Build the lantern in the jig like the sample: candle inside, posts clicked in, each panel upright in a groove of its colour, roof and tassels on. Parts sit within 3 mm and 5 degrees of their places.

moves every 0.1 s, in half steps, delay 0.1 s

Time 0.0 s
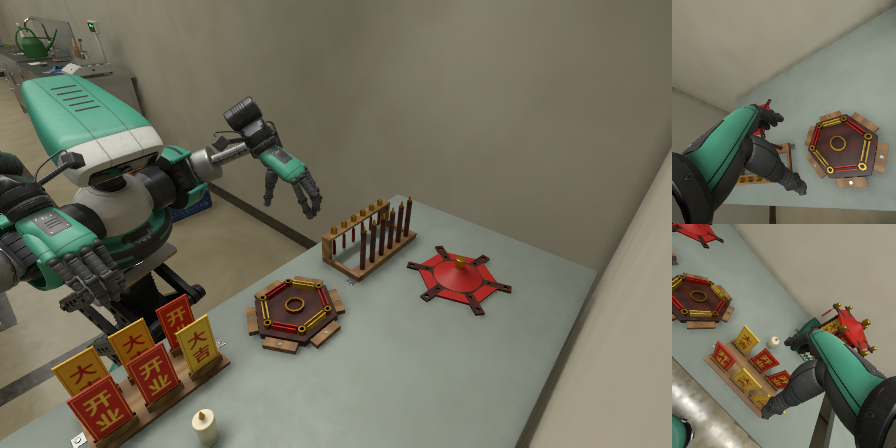C533 R397606364501600500590499456096t515488623i521606624m504606625r487607622l472604602e315604337 L473608426500600500410500544096t515512623i521394624m504394625r487393622l472396602e445599512

hold
R498496501 L498494501
R498486501e507494497 L498484501e502500492
R497472503e507484497 L496470501e500496490
R497460503500500498500e504472501 L496460501499500498500e496482491
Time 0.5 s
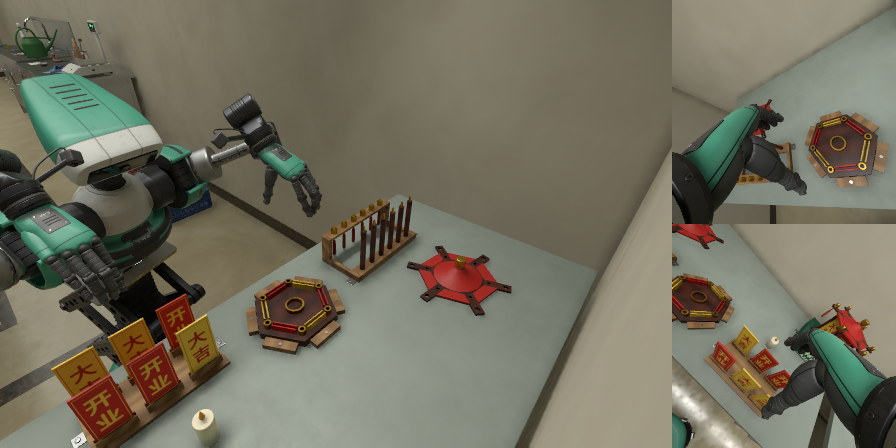C533 R397604364501600500590499456096t515488623i521606624m504606625r487607622l472604602e316604337 L473605426500600500410500544096t515512623i521394624m504394625r487393622l472396602e445599511

R495454503e506472499 L497454503e494478488
R498448501e508466500 L498446501e492472484
R500452500e505460503 L500450500e489466487
R500464500e497464503 L500464500e491468496
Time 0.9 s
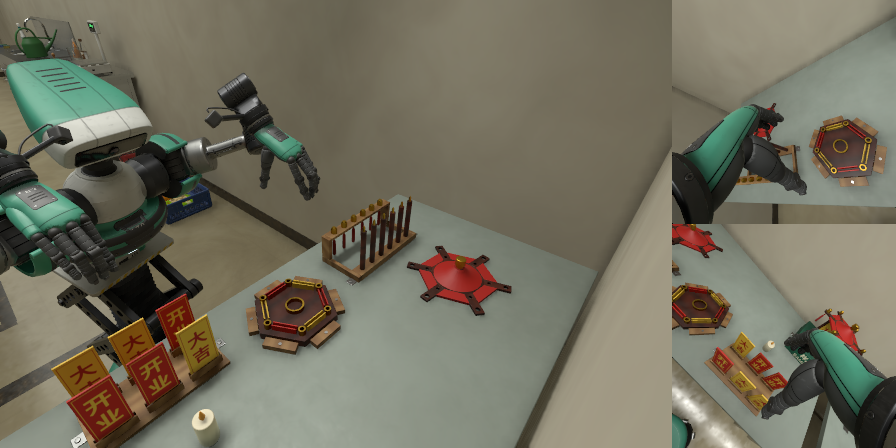C533 R397594364502600500590498456096t515488623i521606624m504606625r487607622l472604602e317597337 L472595426501600500410501544096t515512623i521394624m504394625r487393622l472396602e444594509

R500468500e497468503 L500470500e490472498
R502466500e500468502 L500468500e491472496
R502462500e497462503 L500460500e489468495
R500458500e497460503 L500456500e489462495
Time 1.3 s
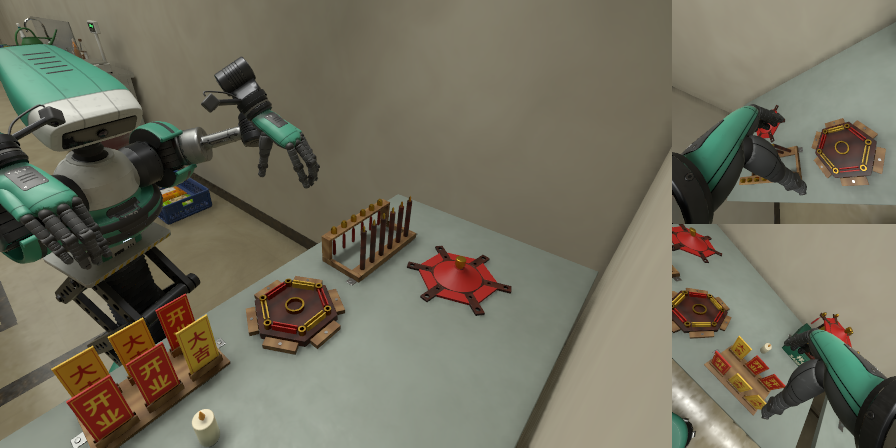C533 R397586364502600500590499456096t515488623i521606624m504606625r487607622l472604602e317590338 L472587426501600500410501544096t515512623i521394624m504394625r487393622l472396602e441588508

R498456501e499462504 L500458500e487464495
R500458500e499462504 L500460500e489466495
R502460500e499462504 L502460500e489466495
R502462500e499464504 L500462500e489466495
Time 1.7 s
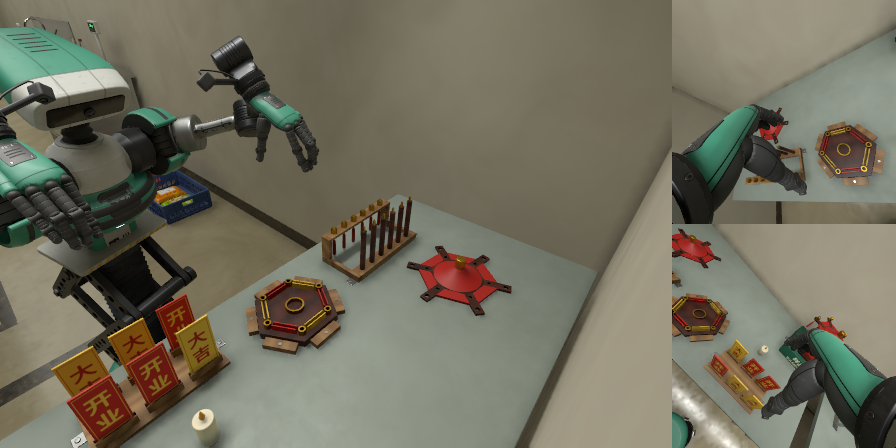C533 R397577364502600500590499456096t515488623i521606624m504606625r487607622l472604602e317581339 L472578426501600500410501544096t515512623i521394624m504394625r487393622l472396602e439580506

R502460500e501466502 L500460500e491464494
R500462500e501468502 L500464500e491468494
R500458500e501466502 L502458500e491464494
R502462500e501466502 L500464498e491466494
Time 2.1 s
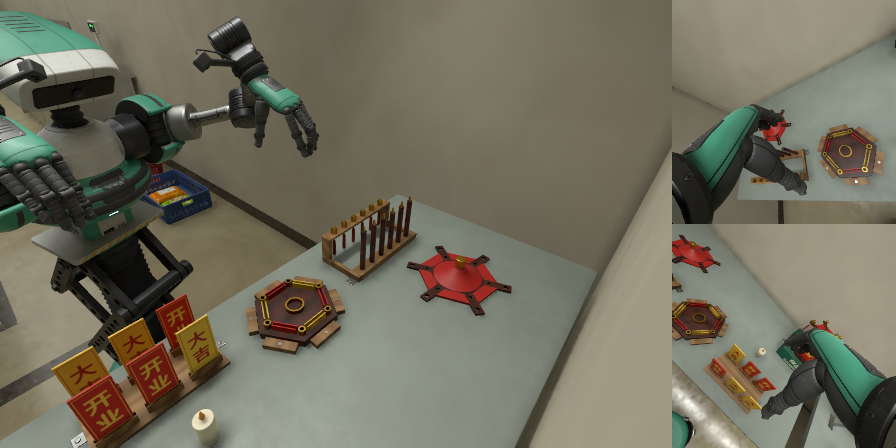C533 R397569364501600500590499456096t515488623i521606624m504606625r487607622l472604602e318574340 L472570426501600500410501544096t515512623i521394624m504394625r487393622l472396602e437572505

R502462500e503466503 L500462498e492466492
R502460500e503466503 L502460500e492466490
R500464498502498500500e505470503 L502464500e492470490
R500466498e506474501 L500468500500500502500e494474490
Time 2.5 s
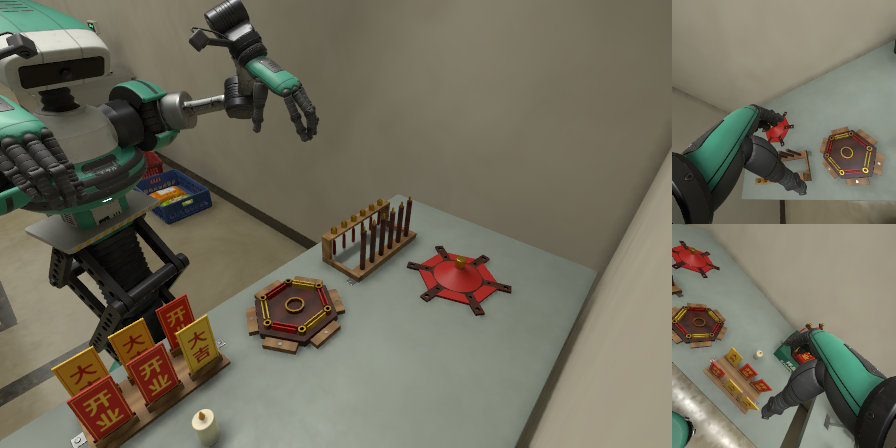C533 R397561364502600500590499456096t515488623i521606624m504606625r487607622l472604602e318566340 L473562426501600500410501544096t515512623i521394624m504394625r487393622l472396602e435565504

R502470500e504470501 L500470498e494474492
R502480500e504480501 L502480500e497484493
Re508498500 Le498500489
L500502500502500500500
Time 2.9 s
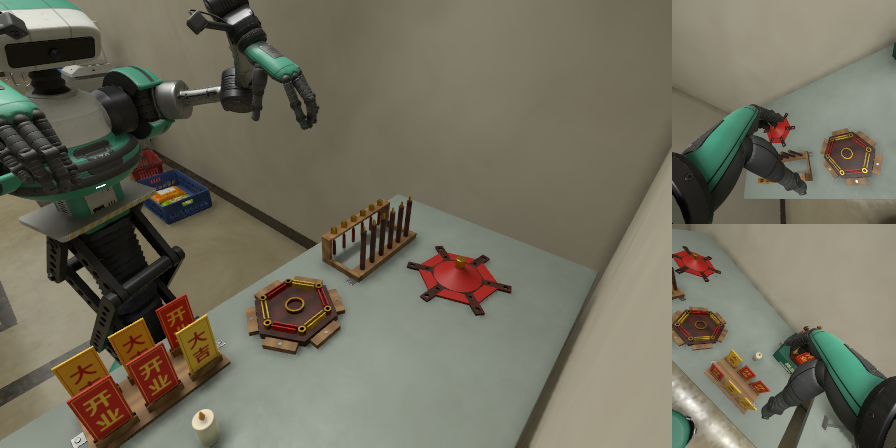C533 R397556364501600500590499457096t515488623i521606624m504606625r487607622l472604602e319561341 L473557426500600500410500544096t515512623i521394624m504394625r487393622l472396602e434560502

hold
hold
hold
hold
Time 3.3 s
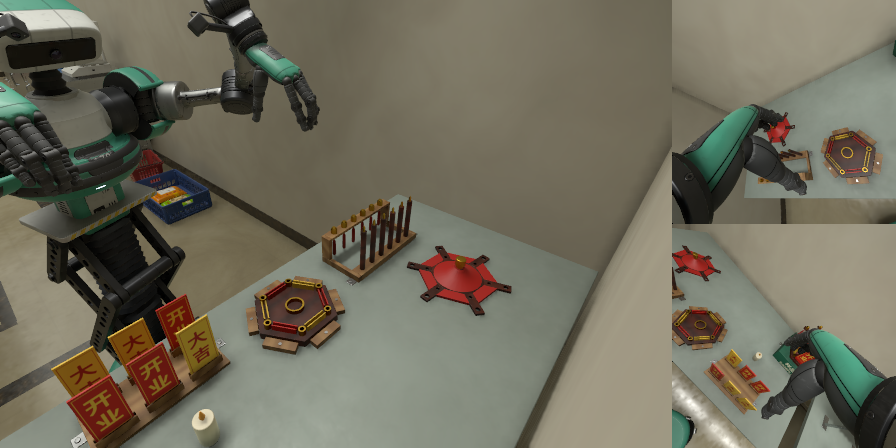C533 R398556364501600500590499457096t515488623i521606624m504606625r487607622l472604602e320562341 L473557425500600501410500544096t515512623i521394624m504394625r487393622l472396602e434561501

B502505497
B506515489
B511527480
B516538472
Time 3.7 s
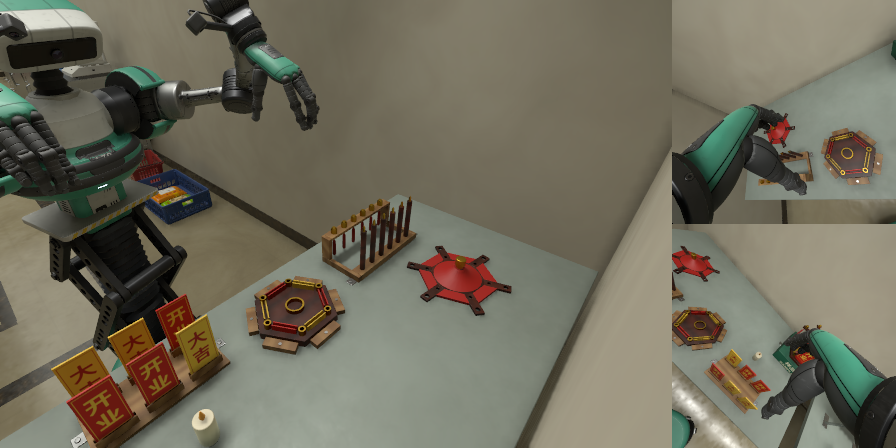C533 R397556364502600501589499455096t515488623i521606624m504606625r487607622l472604602e320562343 L473557424500600501411500546096t515512623i521394624m504394625r487393622l472396602e437561502

B521548465
B524555460
B526559457
B526559456
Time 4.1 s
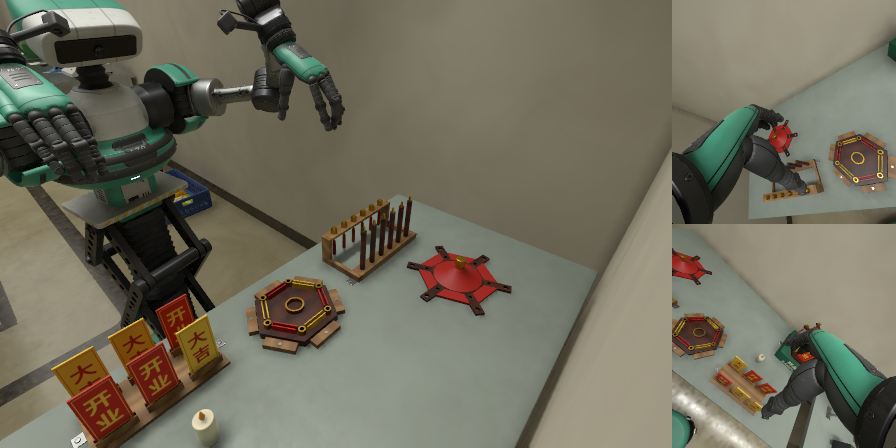C533 R405556374501600500584499446096t515488623i521606624m504606625r487607622l472604602e324562357 L487557426500600500416500555096t515512623i521394624m504394625r487393622l472396602e455561505

B526558456
B524553460
B521547465
B516538472
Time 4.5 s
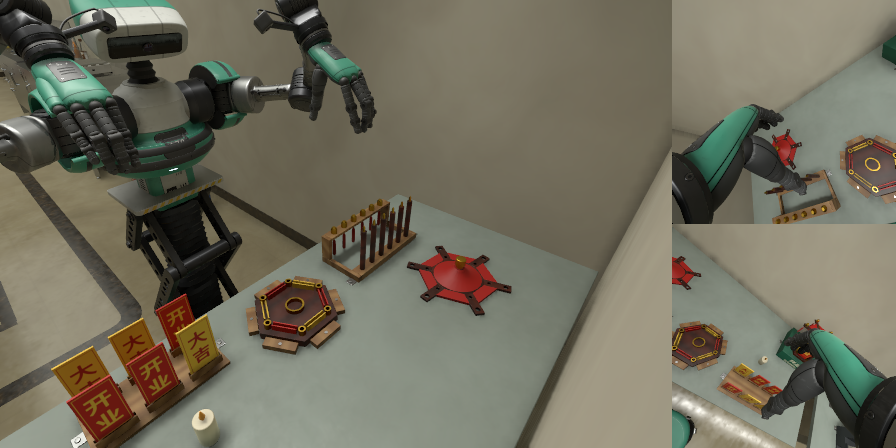C533 R414556382501600500577499436096t515488623i521606624m504606625r487607622l472604602e331562376 L502557423500600500424500564096t515512623i521394624m504394625r487393622l472396602e480561506

B511528480
B506515489
hold
hold
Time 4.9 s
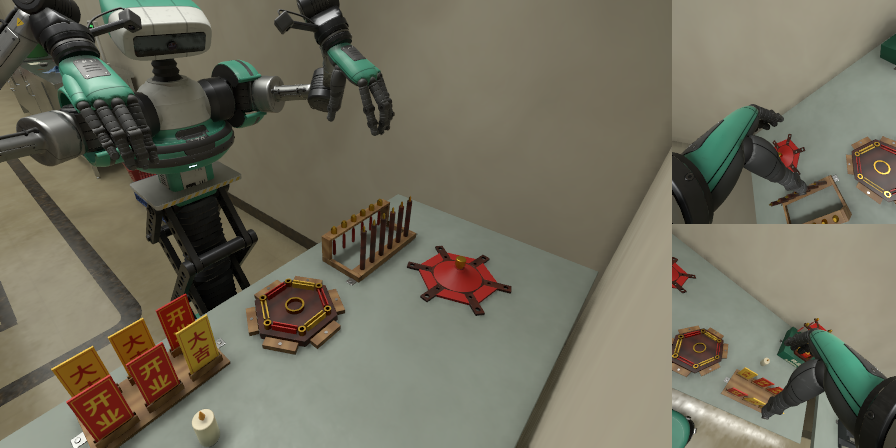C533 R418556385501600500574499432096t515488623i521606624m504606625r487607622l472604602e336562385 L508557422500600500427499568096t515512623i521394624m504394625r487393622l472396602e492561505

hold
hold
hold
hold
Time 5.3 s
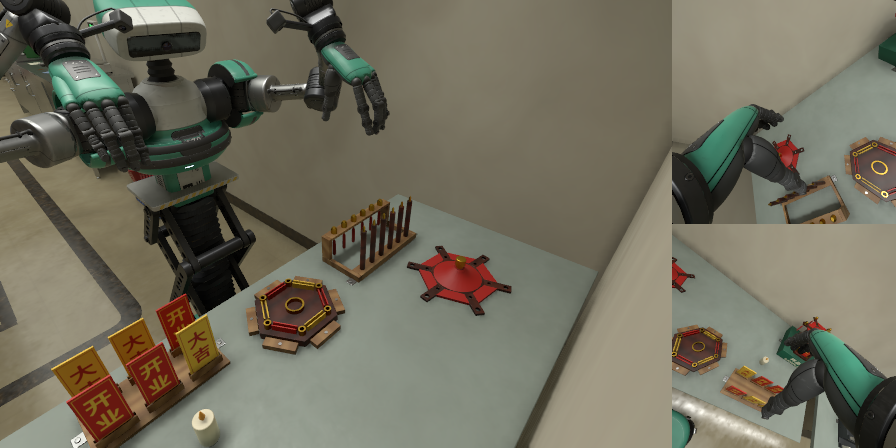C533 R416556384502600500574499432096t515488623i521606624m504606625r487607622l472604602e336562385 L506557421500600501427500568096t515512623i521394624m504394625r487393622l472396602e492561505

hold
hold
hold
hold
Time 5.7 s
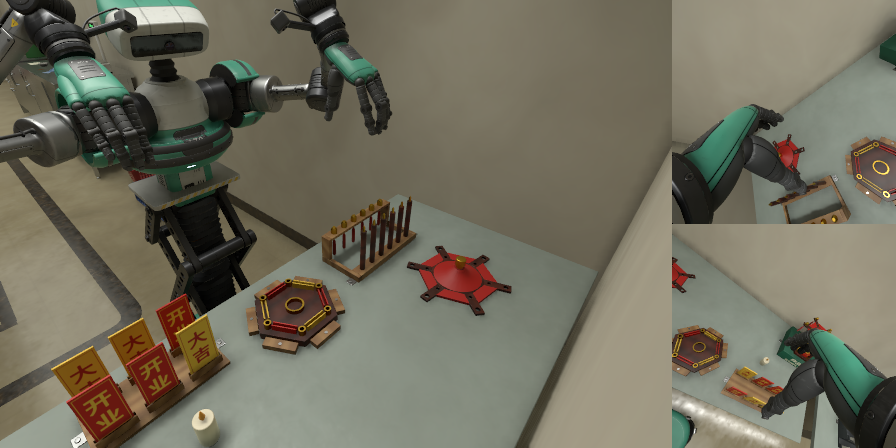C533 R417556385501600500574499432096t515488623i521606624m504606625r487607622l472604602e336562385 L507557422500600500427500568096t515512623i521394624m504394625r487393622l472396602e492561505

Li501500500r500508501l500501501
Li502500500m501500500r500538496l502520507
Li502500500m502500500r502563471l505552499
Lr502554450l507563471
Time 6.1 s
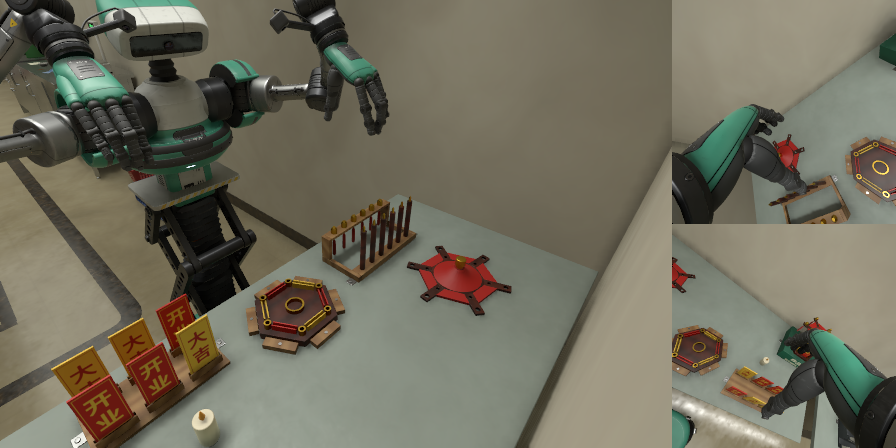C533 R417556385501600500574499432096t515488623i521606624m504606625r487607622l472604602e336562385 L507557422500600500427500568096t515512623i522395624m504394625r487418621l473407607e492561505

Lr503528451l505542452
Li501500500r501505472
Ll500500484
Lr500499497l501500498
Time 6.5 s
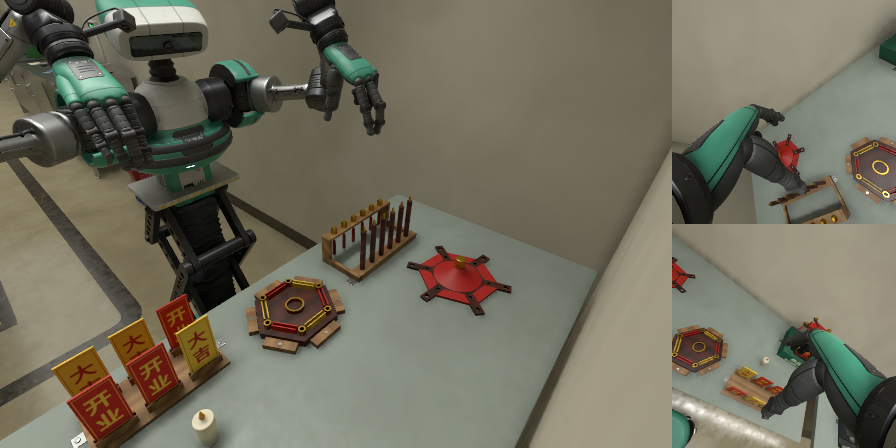C533 R417556385501600500574499432096t515488623i521606624m504606625r487607622l472604602e336562385 L507557422500600501427500568096t515512623i524395624m506394625r490460568l478461563e492561505

Ll501500498
Ri501500500r500492501l500499501 Lr500500499
Ri502500500m501500500r500462496l502480507 Ll500500498
Rm502500500r502437471l505448498 Ll500500499
Ri502500500m502500500r502446450l507437471 Ll500500499
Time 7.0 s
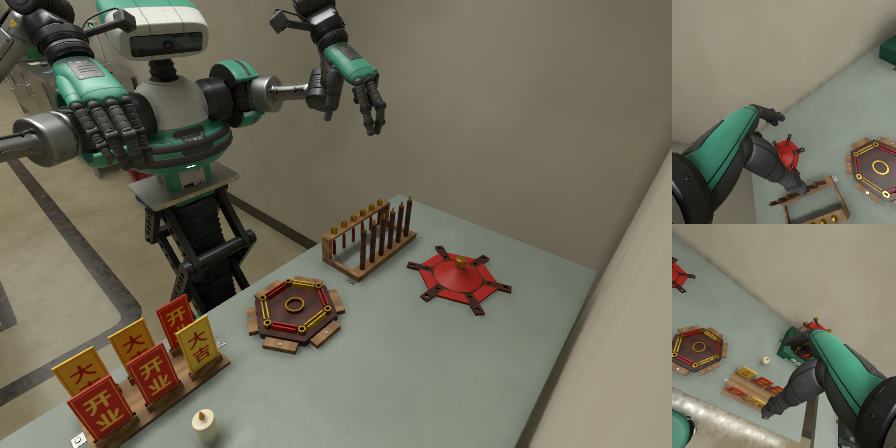C533 R417556385501600500574499432096t515488623i522605624m504606625r487594623l472600605e336562385 L507557422500600501427500568096t515512623i524395624m506394625r490460566l479461561e492561505

Rr502473451l505458452
Rr501495472
Rl500500482
hold
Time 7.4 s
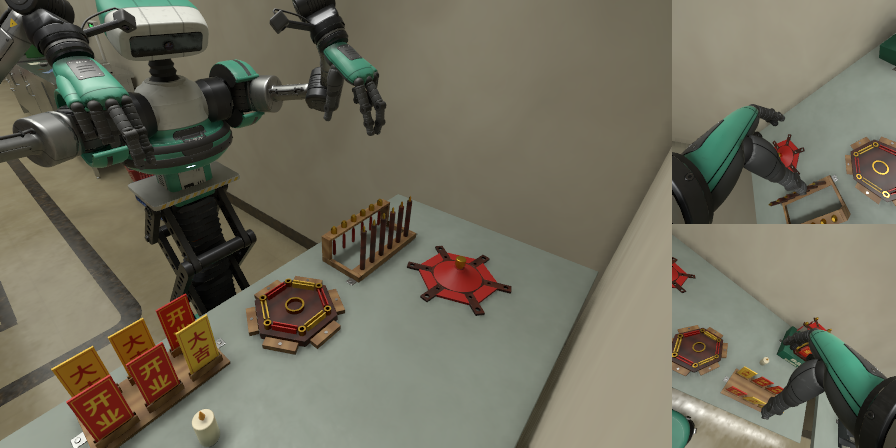C533 R417556385501600500574499432096t515488623i524605624m506606625r490540569l478538565e336562385 L507557422500600501427500568096t515512623i524395624m506394625r490460566l479461560e492561505

R503512495t500505501i500492501m500494500r500500498l501500498 L504510509500504500500t500495501i500509501m500506500
R510532482t500511501i500486501m500489500r500500499 L513526522500510500500t500489501i500514501m500511500
R518556467t500511501i500486501m500488500 L524548538500518500500t500489501i500514501m500512500
R525576456t500513500i500489500m500488500 L533566553500528500500t500487500i500511500m500512500
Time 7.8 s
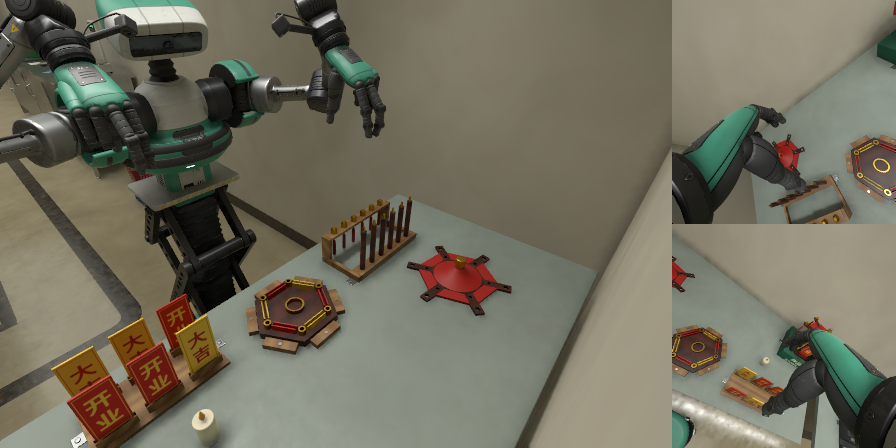C533 R418559383501600500574499432091t515493624i524597626m506601625r490540566l479539560e335563385 L508560424500600501429500571091t515507624i524403626m506399625r490460566l479461560e494563508

R528590449t500511500i500496500m500489500 L538576558500536500500t500488500i500511500m500512500
R529596445t500506500i500496500m500495500 L536574558500540502500t500487500i500511500m500512500
R530598443i500501500m501500500 L533570553500540502500t500487500i500511500m500512500
R528598443t500508500i500496500m500497500r500500499l500500499 L529568550500540500500t500489500i500505500m500511500
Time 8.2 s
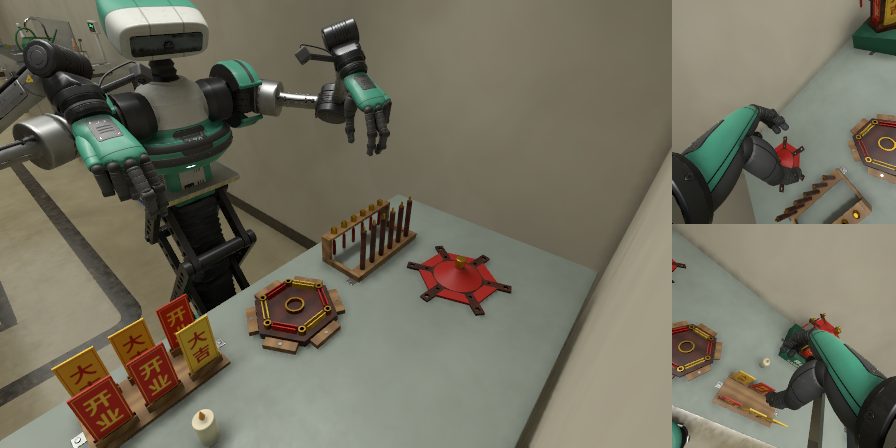C533 R423576373501600500574500433066t515506624i524588626m506587625r490540566l479539560e331570386 L515574435500600500448500585060t515492624i524418626m506415625r490460566l479461560e499576523

R530598443t500502500i500499500m500497500r500501500 L528568548500540500500t500497500i500505500m500505500
R529598445500502500500t500507500i500497500m500496500r500500499e506518499 L530568548500540500500t500498500m500504500
R531598446t500498500i500500499m500499500r500500501e511520498 L530570548500540500500t500499500
R529596445 L530574548500540500500t501487498i499507499m500507498r500500498l500499498
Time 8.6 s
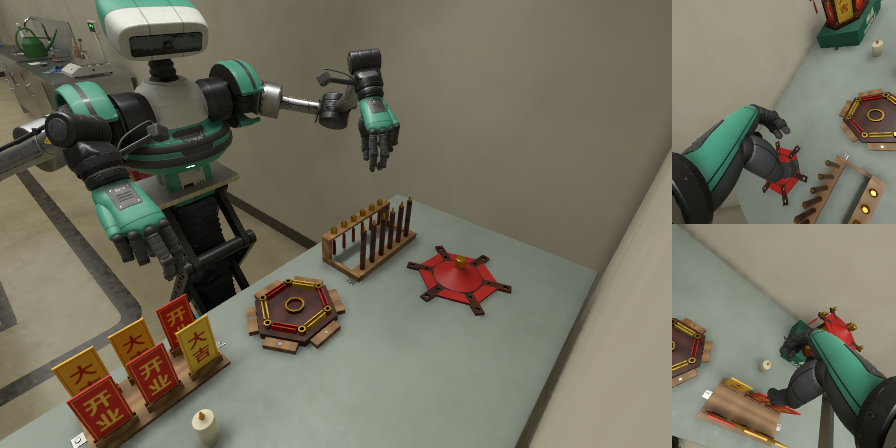C533 R429597361500600500574500432059t515511624i524585626m506585625r490540566l479539559e331575386 L521589445501600500475500597044t515483624i524425626m506424625r490460566l479461560e499585537

R529598445i500501500m500501500 L530580548500538502500t500499500i500501500m500501500r500500499l500500499
R529598445t500498500 L530584548500536502500t500501500i500499500r500500501l501500500
R529600445 L523578540500532500500r500500501l500500501e490516533
R529600447 L516564526500522498500i500498500
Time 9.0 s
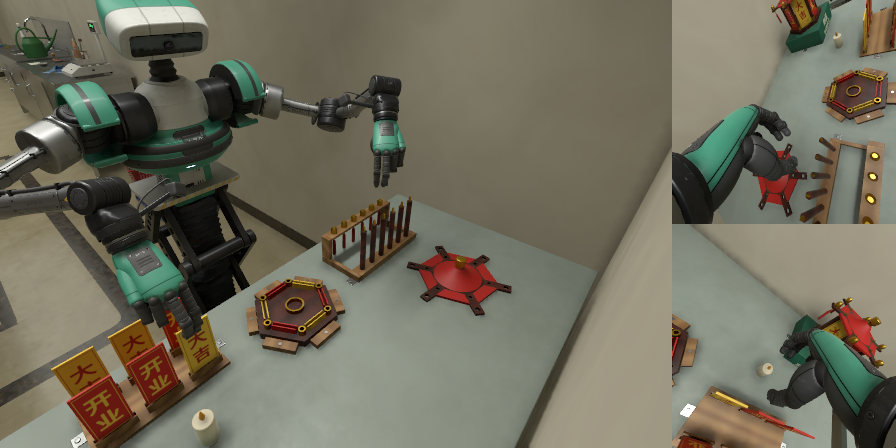C533 R435617350500600500574500432061t515509624i524586625m506585625r490540567l479539559e336581385 L527605455500600500502500600036t515479624i524428625m506427625r490460565l479461559e496591547

R528596449 L507542512500512500500
R528594451 L501518504
R524580460
R515560473 L500498500
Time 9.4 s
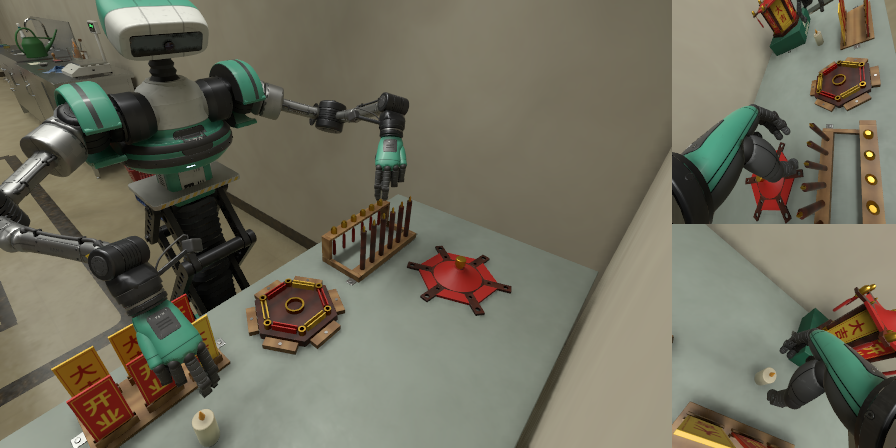C533 R440638339500600500574500432062t515509624i524586625m506586625r490540567l479539559e344588386 L529615459500600499513501599040t515481624i524426625m506426625r490460566l478461560e495593550

R508534485
hold
R502502500
R501500502500500500500
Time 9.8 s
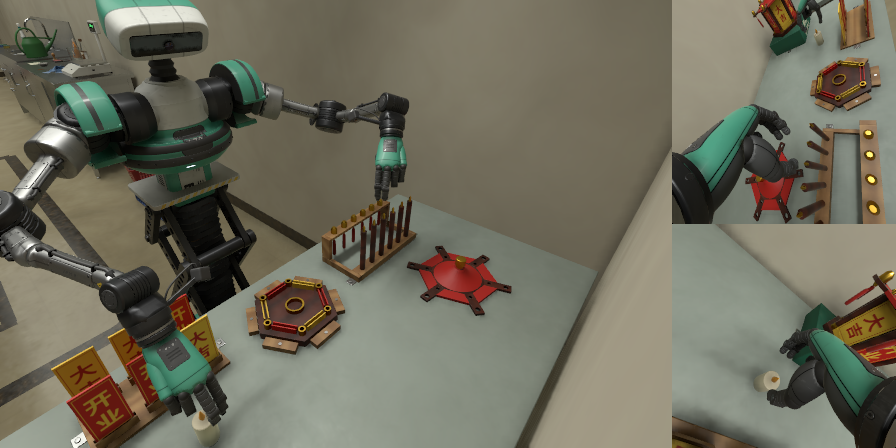C533 R442646335500600500574500432062t515509624i524586625m506586625r490540567l479539559e348591386 L530615459500600500513500599040t515481624i524426625m506426625r490460566l478461560e495593550

hold
R495504497
R486514491
R482530488
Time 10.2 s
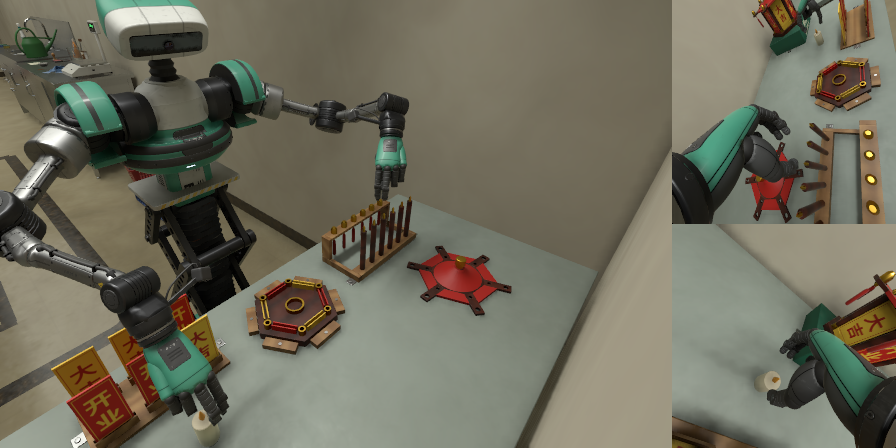C533 R442647335500600500574500432062t515509624i524586625m506586625r490540567l479539559e348591386 L530615459500600500513500599040t515481624i524426625m506426625r490460566l478461560e495593550

R486546491
R493558496e505512503
R498560500
R502546500500500500500
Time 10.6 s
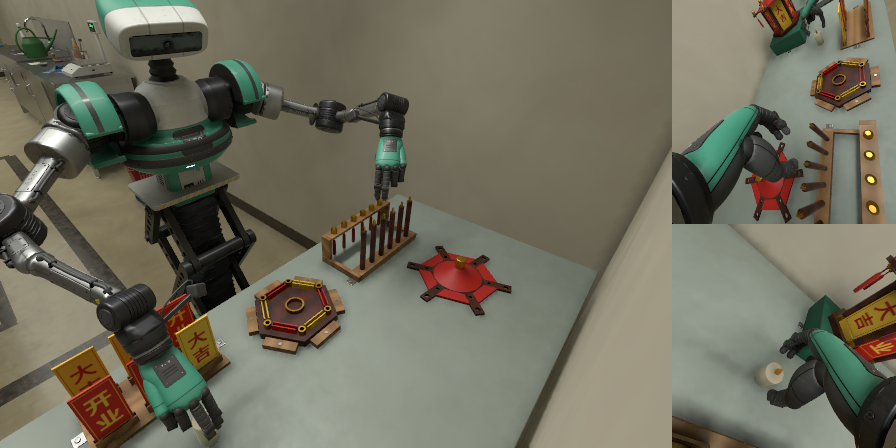C533 R439656333500600500574500432062t515509624i524586625m506586625r490540567l479539559e348594387 L529615459500600500513500599040t515481624i524426625m506426625r490460566l478461560e495593550

R500530500
R500514500
hold
hold
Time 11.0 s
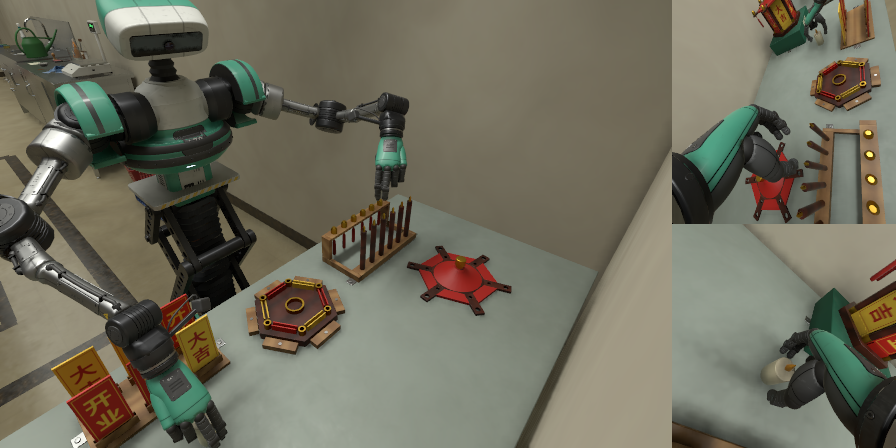C533 R439663333500600500574500432062t515509624i524586625m506586625r490540567l479539559e349596388 L530615459500600500513500599040t515481624i524426625m506426625r490460566l478461560e495593550

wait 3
R500498500
hold
hold
R500498500
hold
Rt500503500i500497500m500497500
Rt500505500i500495500m500495500
Ri500495500m500495500
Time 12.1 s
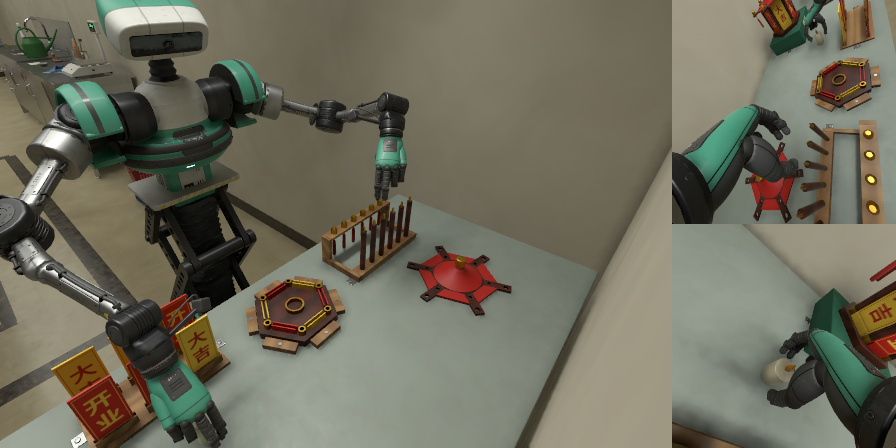C533 R439663333500600500574500432059t515510624i524584625m506584625r490540567l479539559e349596388 L530615459500600500513500599040t515481624i524426625m506426625r490460566l478461560e495593550

Rt500504500i500495500m500495500
Rt500504500i500495500m500495500
Rt500504500i500495500m500495500
Rt500504500i500495500m500495500
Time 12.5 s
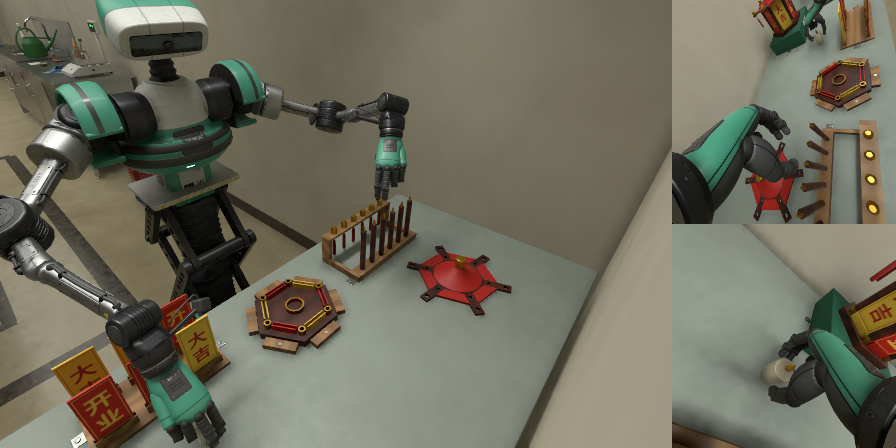C533 R439663333500600500574500432047t515515624i524578625m506578625r490540567l479539559e349596388 L530615459500600500513500599040t515481624i524426625m506426625r490460566l478461560e495593550

Rt500504500i500495500m500495500
Rt500504500i500495500m500495500
Rt500504500i500495500m500495500
Rt500504500i500495500m500495500
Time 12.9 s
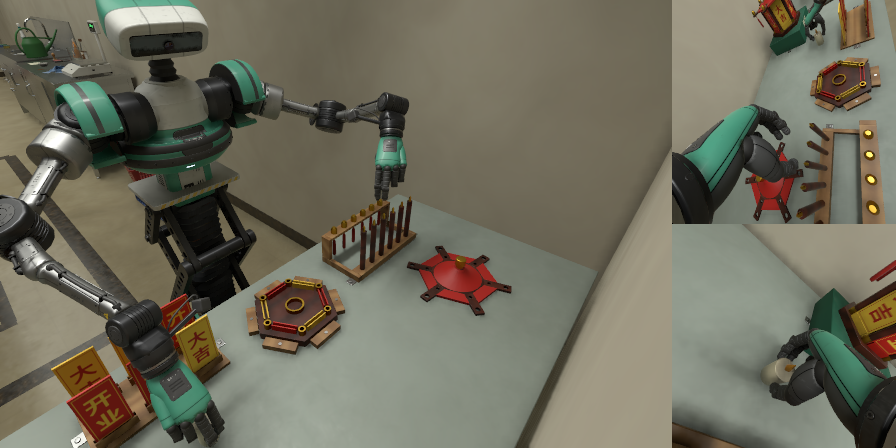C533 R439663333500600500574500432037t515520624i524572625m506572625r490540567l479539559e349596388 L530615459500600500513500599040t515481624i524426625m506426625r490460566l478461560e495593550

Rt500504500i500495500m500495500
Rt500501500i500499500m500499500
Rt500508498i499497499m500497498r500500499
Rt501516496i499494498m500494497r500500497l500500498
Rt502522494i499490497m500491496l501500497
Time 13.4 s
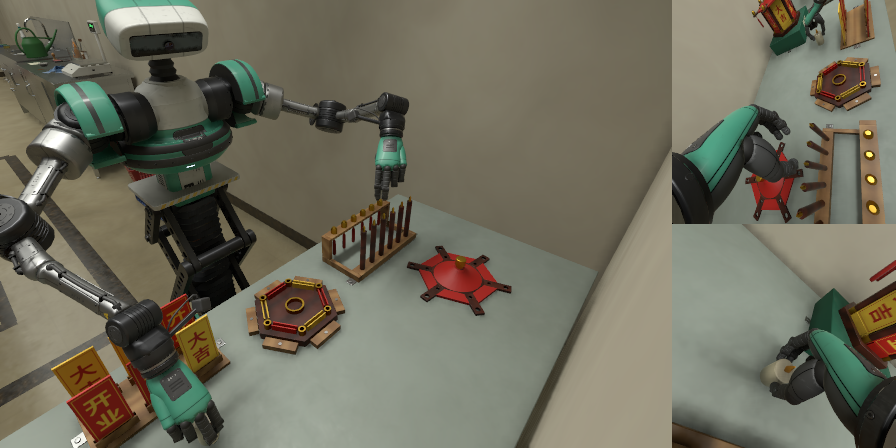C533 R439663333500600500574500432033t515521625i524569626m506569626r490540566l479539559e349596388 L530615459500600500513500599040t515481624i524426625m506426625r490460566l478461560e495593550

R500496502t502520495m500490497r500500497
R500480502i499490498r500500497l501501497
R500462502r500500497
R504458509r500500497l500500498
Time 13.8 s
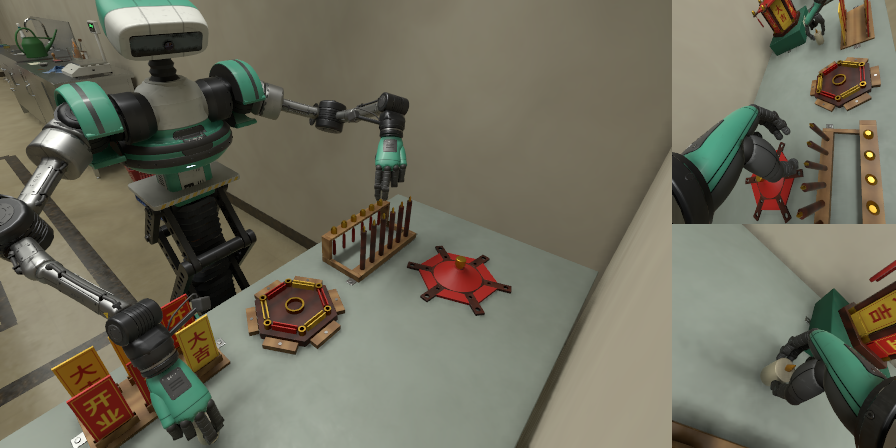C533 R439661333500600500574500433030t515523624i524568625m507569625r490540563l479539556e349596388 L530615459500600500513500599040t515481624i524426625m506426625r490460566l478461560e495593550

R509464523500498500500i498490497r500500497l500500498
R522470548498496500500
R532474573496494501500r500501497l500501498
R538480591496494501500
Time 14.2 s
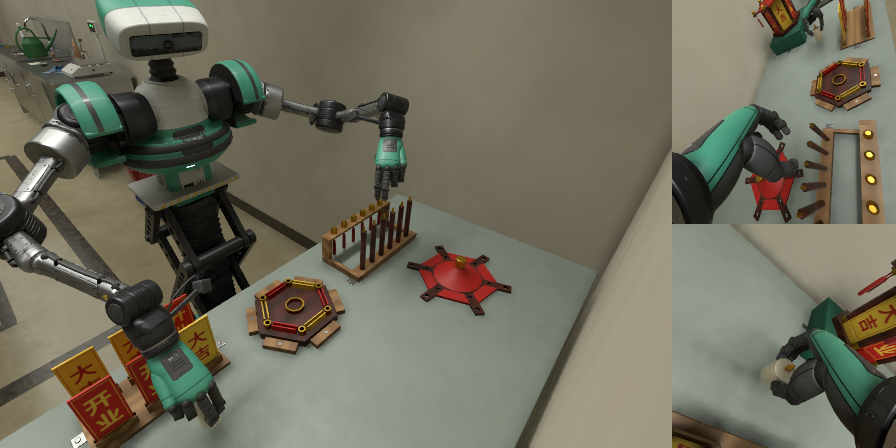C533 R442654338500600500575499433030t515523624i524568625m507568625r490540559l479540553e347593387 L530615459500600500513500599040t515481624i524426625m506426625r490460566l478461560e495593550

R541484598494492499500
R544490603494490499500e514506501
R545494605494490499500r499501499l500501499e522508501
R545494605494490499500e530512503
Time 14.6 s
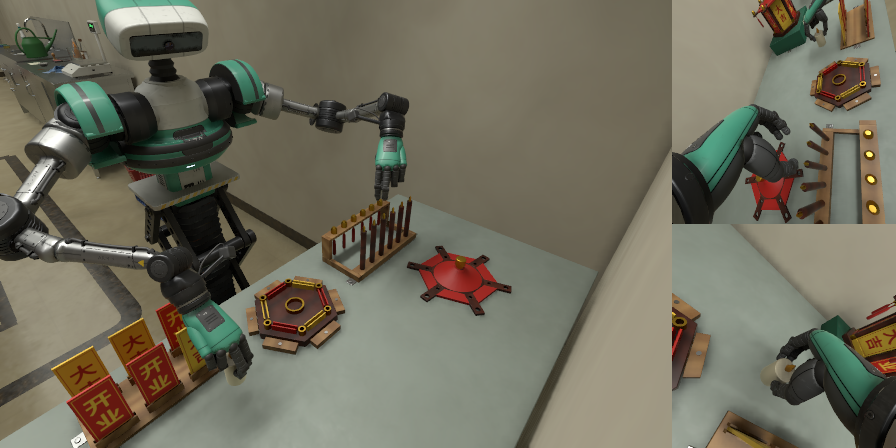C533 R450651358501600495578497438030t515523624i524568625m507568625r490541557l479540552e348595387 L530615459500600500513500599040t515481624i524426625m506426625r490460566l478461560e495593550

R544496603494490501500
R544498603496490501500r500502499
R543500605496490499500
R543500605494490499500
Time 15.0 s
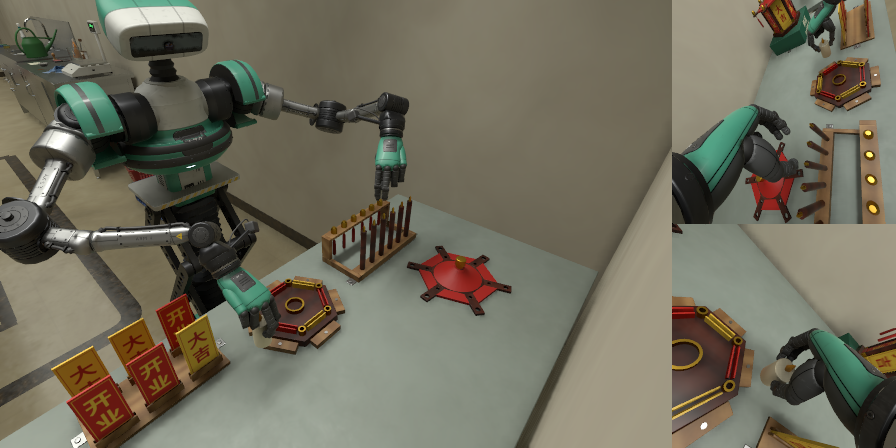C533 R460650379501600491582494444030t515523624i524568625m507568625r490542556l478541551e355598388 L530615459500600500513500599040t515481624i524426625m506426625r490460566l478461560e495593550

R544502603494492499500e558518518
R543502598496492499500
R540500592496494499500
R529502570498496500500
